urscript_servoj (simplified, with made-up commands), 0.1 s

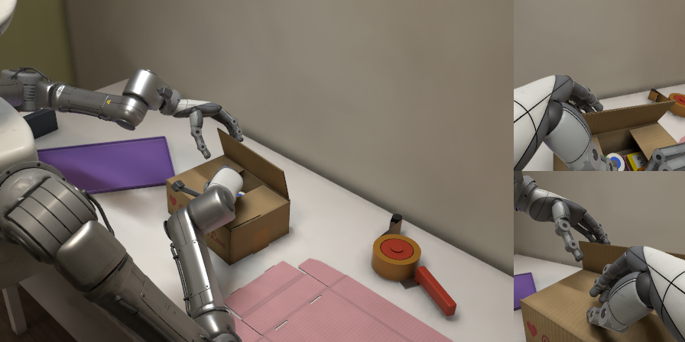R joints 23 33 -49 124 10 -44 70, 556 16 126, 14 67 -73, 90 22 37, 15, tips 16 36 134, 25 67 136, 6 67 135, -11 68 131. L joints 44 54 -53 122 32 -49 93, 637 82 189, 7 -64 -76, -100 0 -9, 76, tips 11 -5 134, 25 -97 136, 7 -99 135, -11 -100 131. Torso joints 725. Base. Camera -207 -1058 1046, 54 64 -55, 77 -64 1
right: servoj([0.4049, 0.5757, -0.8563, 2.1591, 0.1775, -0.7724, 1.2132])
right: rq_move(218)
right: set_thumb([0.016, 0.036, 0.134])
right: set_index([0.025, 0.067, 0.136])
right: set_middle([0.006, 0.067, 0.135])
right: set_ring([-0.011, 0.068, 0.131])
left: servoj([0.7615, 0.9378, -0.9286, 2.1325, 0.5580, -0.8595, 1.6311])
left: rq_move(67)
left: set_thumb([0.011, -0.005, 0.134])
left: set_index([0.025, -0.097, 0.136])
left: set_middle([0.007, -0.099, 0.135])
left: set_ring([-0.011, -0.100, 0.131])
set_torso([0.725])
set_base([0.000, 0.000, 0.0000])

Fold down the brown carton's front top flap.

right: servoj([0.3996, 0.5710, -0.8601, 2.1474, 0.1724, -0.7655, 1.2090])
right: rq_move(196)
right: set_thumb([0.015, 0.027, 0.136])
right: set_middle([0.006, 0.066, 0.135])
left: servoj([0.7144, 0.9378, -0.9307, 2.1676, 0.5164, -0.8681, 1.6459])
left: rq_move(72)
left: set_thumb([0.011, -0.006, 0.134])
left: set_index([0.025, -0.096, 0.136])
left: set_middle([0.006, -0.097, 0.135])
left: set_ring([-0.011, -0.097, 0.131])
set_base([0.000, 0.000, -0.0001])
